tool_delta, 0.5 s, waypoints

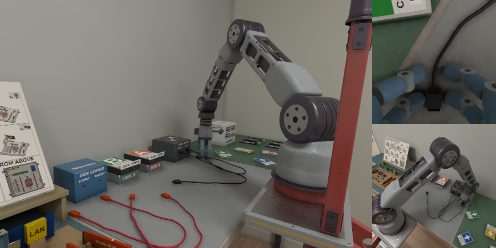R 108 332 1207, 1 100 0, 8 0 -100, 21, tips 18 -18 147, 18 19 146, -18 21 146, -18 -19 146. Base. Camera 346, 1 15 99, 100 -6 0

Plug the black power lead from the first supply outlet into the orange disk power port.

R500500501500500500483t500510500i500492500m500495500r500507500
